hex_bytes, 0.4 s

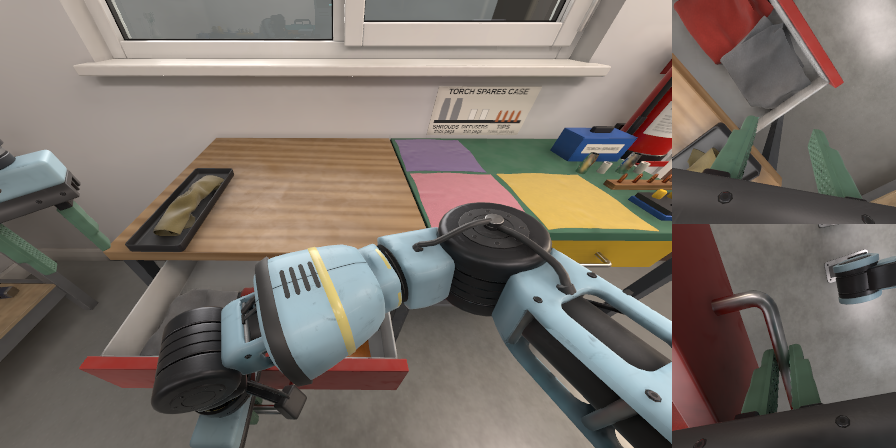R -130 455 75, 1 100 -3, -1 -3 -100, 12. L -356 238 208, 8 100 0, -76 6 -64, 50. Base. Head 0 42. Camera 1147, 0 67 74, 100 0 0

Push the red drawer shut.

8007BB8028248007F5F1A8008008008008008008C7800800800800800
